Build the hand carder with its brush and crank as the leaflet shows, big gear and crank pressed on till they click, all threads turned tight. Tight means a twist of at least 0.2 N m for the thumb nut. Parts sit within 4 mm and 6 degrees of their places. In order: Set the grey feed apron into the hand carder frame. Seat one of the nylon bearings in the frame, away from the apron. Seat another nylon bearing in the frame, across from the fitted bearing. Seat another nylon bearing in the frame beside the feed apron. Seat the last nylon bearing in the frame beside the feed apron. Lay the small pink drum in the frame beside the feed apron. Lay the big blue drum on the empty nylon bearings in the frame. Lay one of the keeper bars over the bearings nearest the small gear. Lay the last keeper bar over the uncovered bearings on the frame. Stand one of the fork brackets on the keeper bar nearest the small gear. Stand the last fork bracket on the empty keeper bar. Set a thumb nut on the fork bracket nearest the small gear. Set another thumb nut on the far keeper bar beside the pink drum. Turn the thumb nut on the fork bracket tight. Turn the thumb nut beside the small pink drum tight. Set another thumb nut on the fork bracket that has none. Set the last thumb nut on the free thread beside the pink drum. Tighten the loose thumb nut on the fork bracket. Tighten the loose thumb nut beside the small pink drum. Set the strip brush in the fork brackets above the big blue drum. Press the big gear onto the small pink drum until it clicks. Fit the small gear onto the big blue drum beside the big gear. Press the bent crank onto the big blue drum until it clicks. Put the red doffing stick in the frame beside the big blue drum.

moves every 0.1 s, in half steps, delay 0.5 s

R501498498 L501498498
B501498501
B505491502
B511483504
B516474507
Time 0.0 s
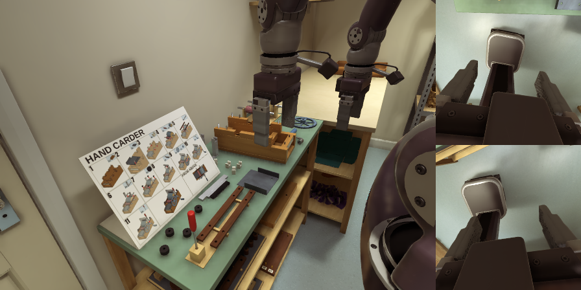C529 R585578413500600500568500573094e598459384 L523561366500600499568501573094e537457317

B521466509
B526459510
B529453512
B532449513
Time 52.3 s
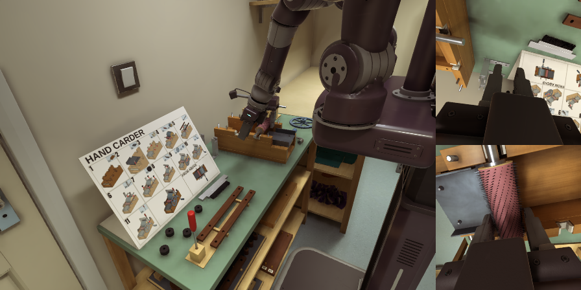C529 R542617498499600499413500549050e563494486 L513606453467593517452499412022e547492411

R500504496
R499504497498500499500
R500504496
R503502497
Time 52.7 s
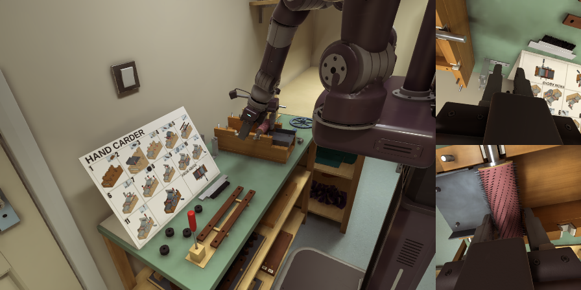C529 R541619498499600499413500549050e562496487 L513606453467593517452499412022e547492411

R506500502
R506500502
R503500497
hold
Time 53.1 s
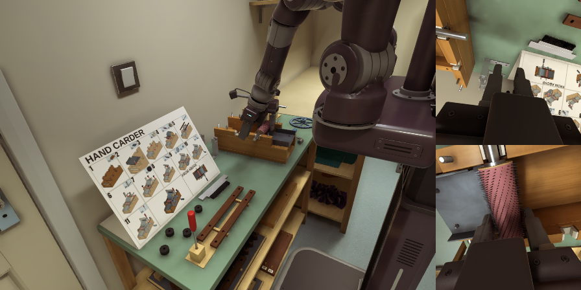C529 R541620498499600498413500549050e562497487 L513606453467593517452499412022e547492411

hold
R501500496
hold
hold
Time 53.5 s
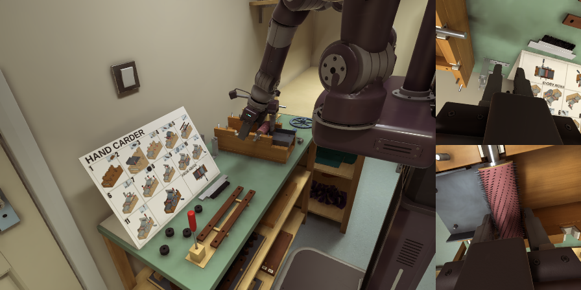C529 R542621498499600499413500550050e562498488 L513606453467593517452499412022e547492411

R501496498500500500500
hold
hold
hold
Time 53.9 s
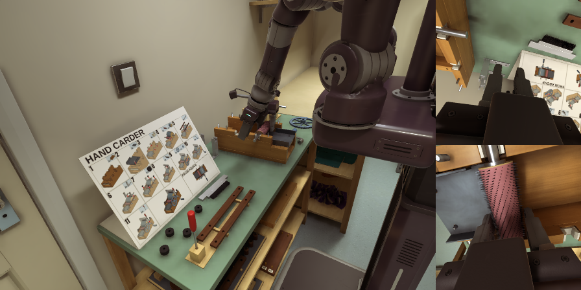C529 R541621498500600499413500549050e561498487 L513606453467593517452499412022e547492411

R501498498500500500515
hold
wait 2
R503490499
R503466499
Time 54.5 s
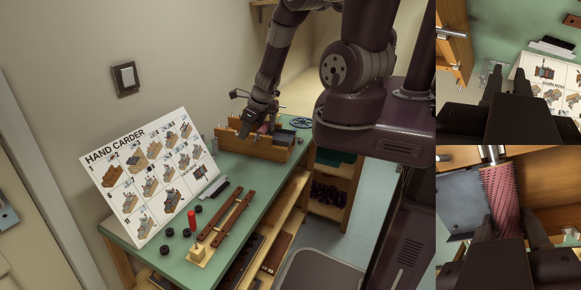C529 R541621498500600499413500549049e561498487 L513606453467593517452499412022e547492411

R502440501
R502420507500504500500
R500424511
R502458507500502500500
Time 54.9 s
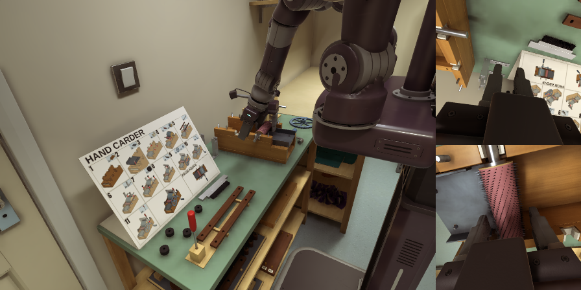C529 R541621498500600499413500549064e561498487 L513606453467593517452499412022e547492411

R501488503
R500498500
hold
hold
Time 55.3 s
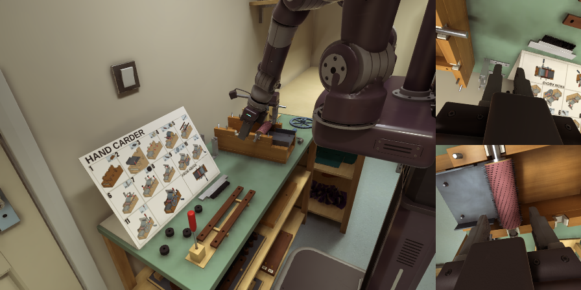C529 R542610499499600499414500550064e566488485 L513606453467593517452499412022e547492411

hold
R502498501501504503482
R498496516505526509500
R495492535507552516500
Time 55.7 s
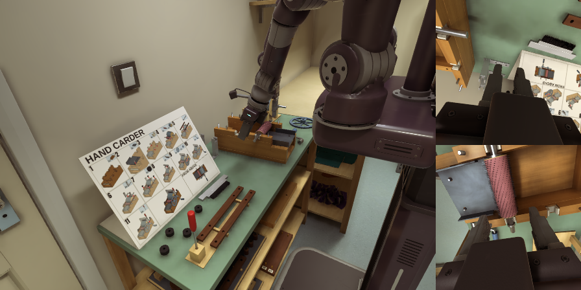C529 R541604500499600499414500551064e568485485 L513606453467593517452499412022e547492411

R494492547509564521500
R494494554511566521500
R496496559510566523500
R497496563509566527500
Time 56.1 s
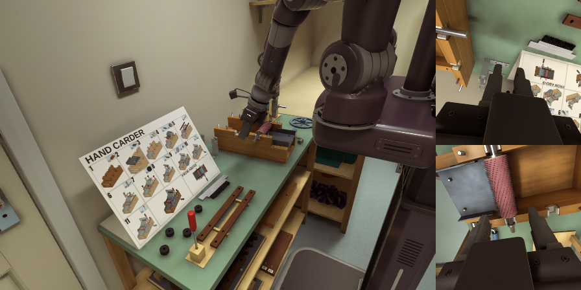C529 R542604500499600499415499552047e568484485 L513606453467593517452499412022e547492411

R498496564506564528500
R500496565505564530500
R505496562506562535500
R511494558504558534500
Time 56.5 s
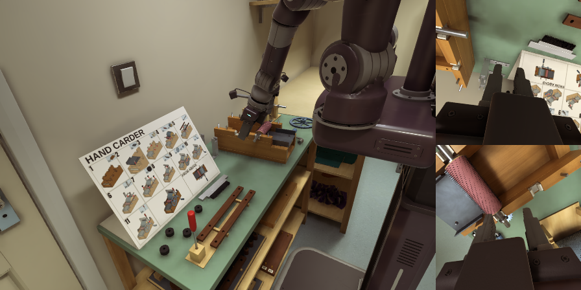C529 R540603510487599508445486582046e571484487 L513606453467593517452499412022e547492411

R510494545502544527500
R506496528502528518500
R504498517502520512500
R505498515502518512500
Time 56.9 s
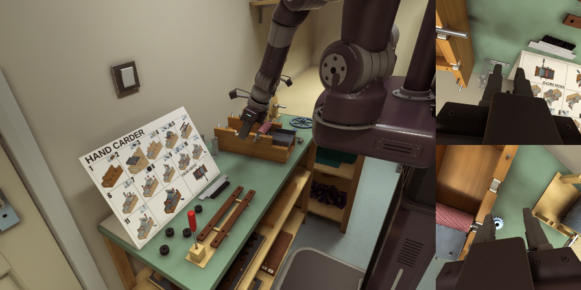C529 R539603524475594523495475597046e576487490 L513606453467593517452499412022e547492411

R507496516502518512500
R510496519503518510500
R508496523501522513500
R511496532500536528500
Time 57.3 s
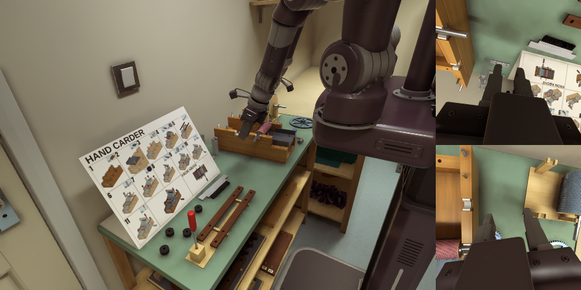C529 R540603534466588534532477592046e581490492 L513606453467593517452499412022e547492411

R517494545499548540500
R521492549499552545500
R526494549501552548500
R529494546500552549500
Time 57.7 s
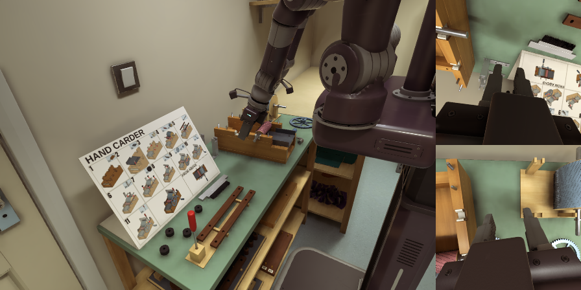C529 R541602538465585540546479586046e582491493 L513605453467593517452499412022e547492411

R533492543499550551500
R536490540498548553500
R537492536498544555500
R541492533500542556500
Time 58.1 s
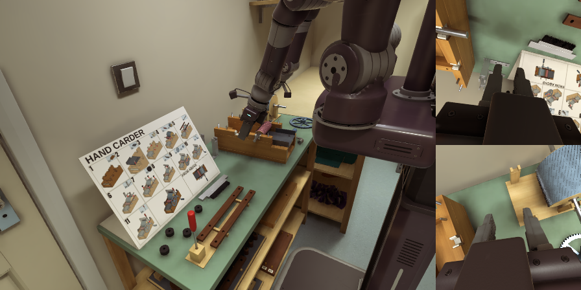C529 R544602547458575551574496567046e584494496 L513606453467593517452499412022e547492411

R543492528499540558500
R544492524500538560500
R548490521501536563500
R552490514501532563500
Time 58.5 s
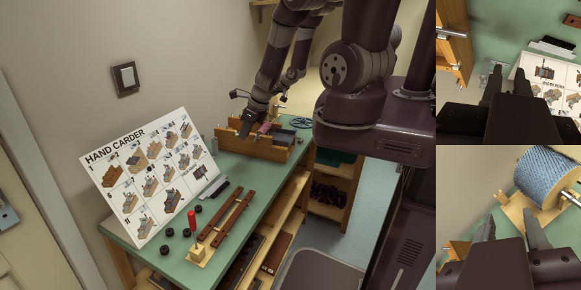C529 R551601557455560566589529535046e588500501 L513606453467593517452499412022e547492411

R555490509500528565500
R554490504502524565500
R551494501504522566500
R546506499504520566500
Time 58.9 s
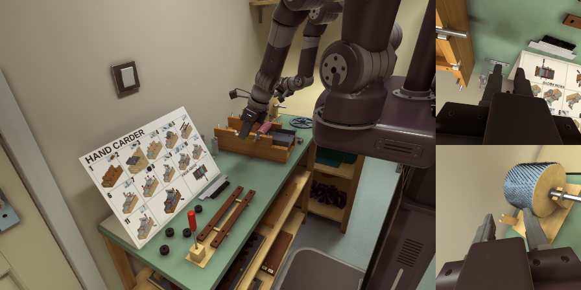C529 R559599565455541579575566508046e593508504 L513605453467593517452499412022e547492411

R537524498505518558500
R527556496504510534500
R517580496
R508590497
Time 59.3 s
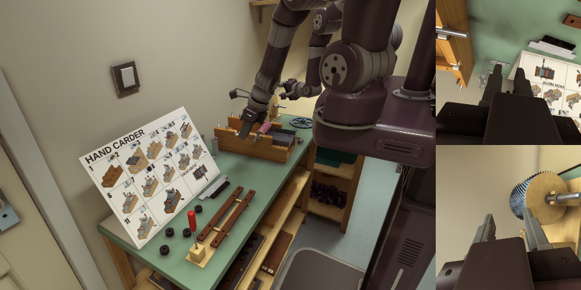C529 R571597568458521588536593496046e599518507 L513605453467593517452499412022e547492411

R501588496
R500572496e502572479
R500550496
R500524496
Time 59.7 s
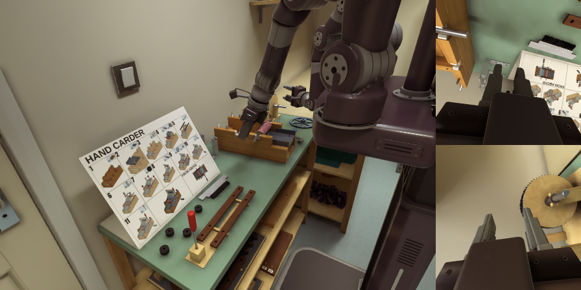C529 R579604568464503593497600496046e602534509 L513605453467593517452499412022e547492411

hold
hold
hold
hold
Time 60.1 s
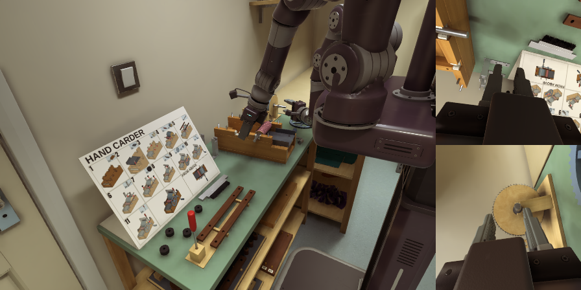C529 R580622568465502593496600496046e603553507 L513606453467593517452499412022e547492411

hold
hold
R499496497
hold
hold
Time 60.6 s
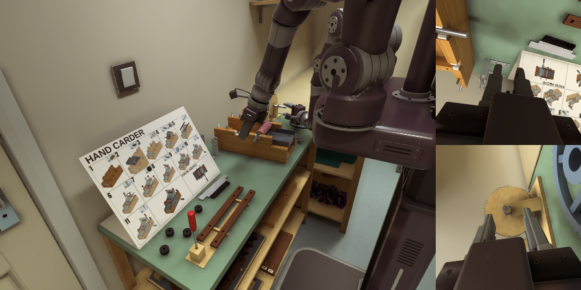C529 R580625568464503593497600496046e603556506 L513606453467593517452499412022e547492411

R496498511500502500490
R490496526500504500500
R487496533500504500500
R488496536500504500500
R488498532
R490498526500502500500
R494496515
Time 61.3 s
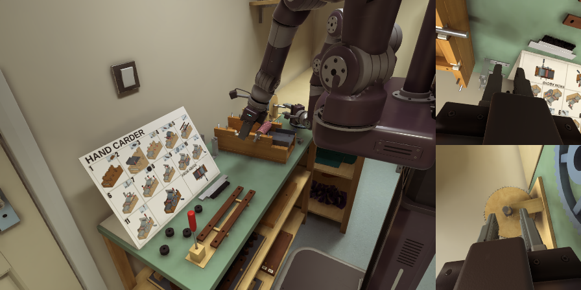C529 R579625570465503594497600496036e602556506 L513605453467593517452499412022e547492411

hold
hold
R501496496500500500464
hold
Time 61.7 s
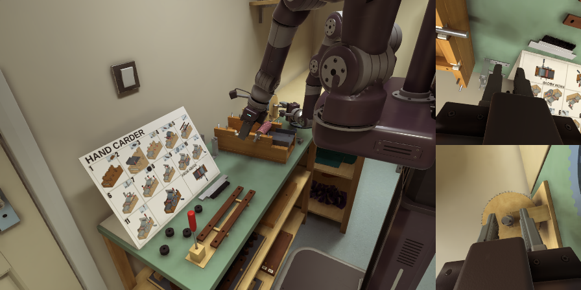C529 R576625578467503595497600496036e600557508 L513606453467593517452499412022e547492411

hold
R501498498
hold
R501496498501500503500
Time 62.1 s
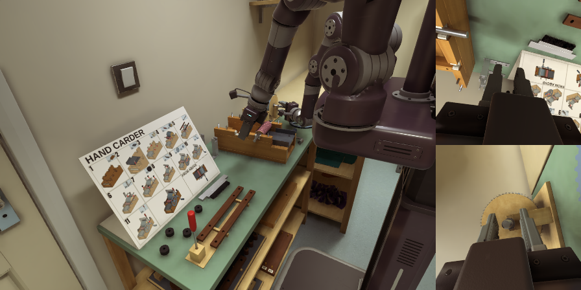C529 R575625579468503595497600496036e600557508 L513606453467593517452499412022e547492411

R501494498504500506500
R501490498506500507500
R501486498506502507500
R501480498
R501476498
R501474498
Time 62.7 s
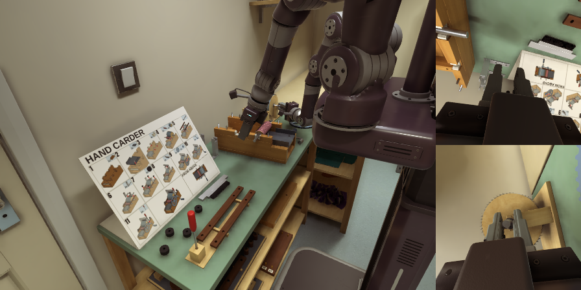C529 R575625579468503595496600496019e600557508 L513606453467593517452499412022e547492411

R501478498
R498480499
hold
hold
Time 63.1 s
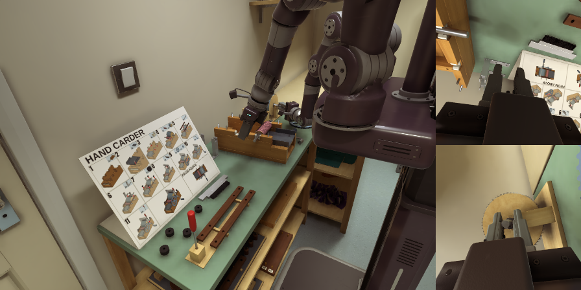C529 R576624579469502595495600496019e599556508 L513606453467593517452499412022e547492411

hold
R501466496508500507500 L501506486498514499500
R501442496509500510500 L502514473495530496500
R501424498 L504522458491546494500
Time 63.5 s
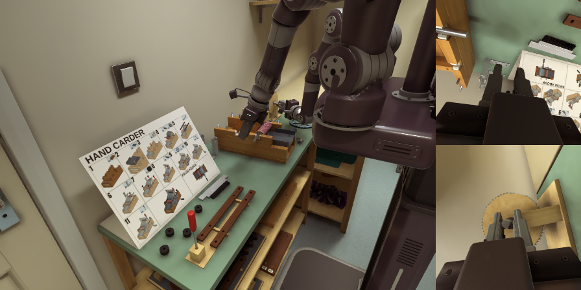C529 R575621579469502595495600496019e599554508 L513606453467593517452499412022e547492411

R501420498 L503528449490556492523
R499416497507500505500 L505532444488564491500
R497420490 L506534440487568490500
R493432480506494507500 L505536438486568492500
R488444470506488507500 L504536435485568494500
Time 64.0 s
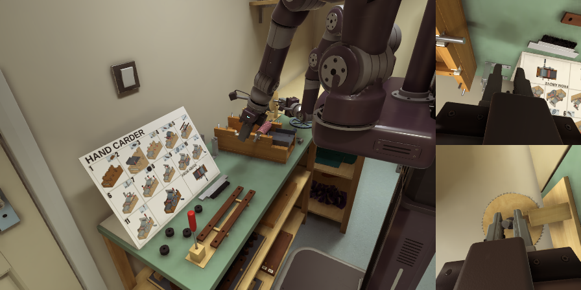C529 R575616579468500595493600498019e599549509 L513607451470594518443498418022e546492409

R485460466507478505500 L504536435484568498500
R485470466507470505500 L502534434482568502500
R485480462504466506500 L502534436482568502500
R484484459504466506500 L501534438484566502500
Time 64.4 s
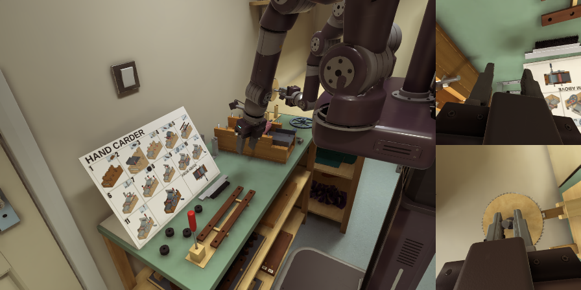C529 R575601578468500595494600498019e599534508 L514614440486597520412497452045e538493407

R482488454506466507500 L499532442485562505500
R481488450505468509500 L500530451486554503500
R482490448503468508500 L501532466490534503500
R479494449502466507500 L501532481496514500500
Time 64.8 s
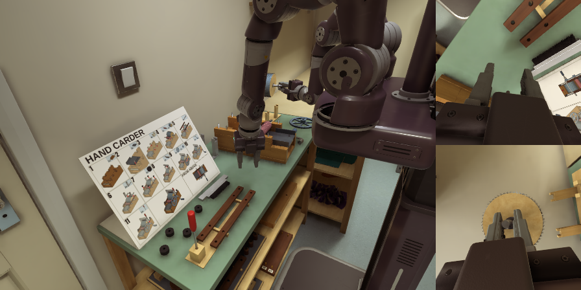C529 R572594571452500588494600497019e604526507 L515622427498599513400498502045e529497407

R474494451502466507500 L501520492
R472494452502466507500
R469492453502466507500
R467492453500466506500
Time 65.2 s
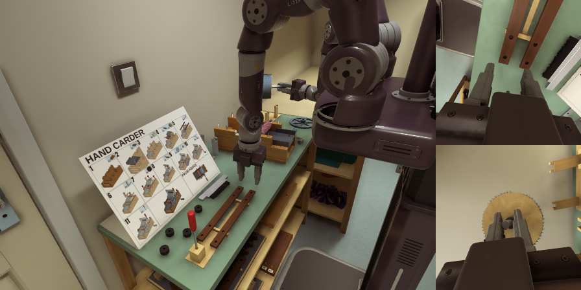C529 R568592562430499571494600496019e611526508 L515629415500600502412499548045e523503407

R463494453500466506500 L500498496
R461494457499466508500
R459494458499466508500
R457494462498466506500
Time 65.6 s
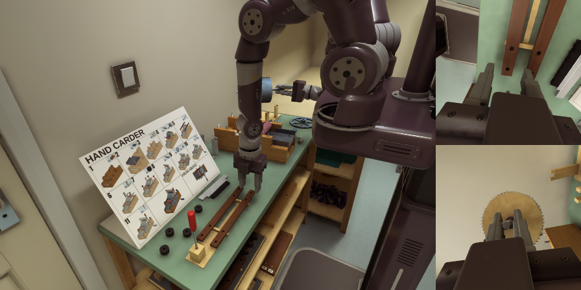C529 R563592552413499550496600495019e615526509 L516634413501600500415501553045e522507408

R455496463498464506500
R452494464497464507500
R451494466497466507500
R451492466498466506500
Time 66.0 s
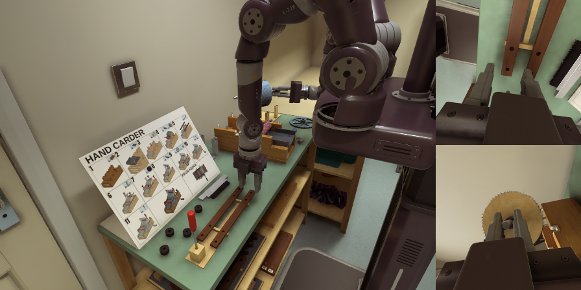C529 R555592543403499524497600495019e613527511 L515634413501600500415501553045e522507407

R451492466496466505500
R450492468496466505500
R454496469496468505500
R461500474494472504500
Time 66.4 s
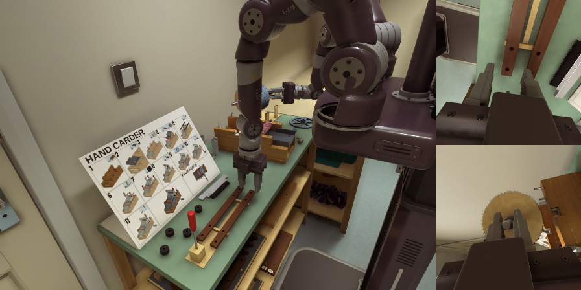C529 R545592536400499496499600494019e608529513 L515634413500600500415500553045e522507407

R476514484494484504500
R492524493
R500516496
Re500520494 Le497500503
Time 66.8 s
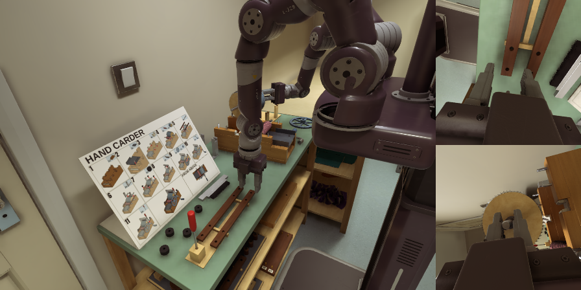C529 R534592529405499469501600495019e599532515 L515634413500600500415500553045e522507407

R501492496
R502492494491500505500
R501492496489500506500
hold
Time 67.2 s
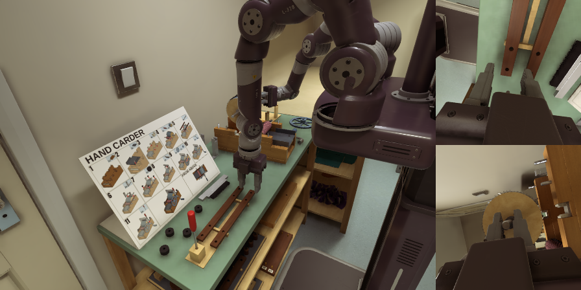C529 R528596525410499456501600495019e594539516 L515634413501600500415501553045e522507407

hold
hold
R501492496492500503500
hold
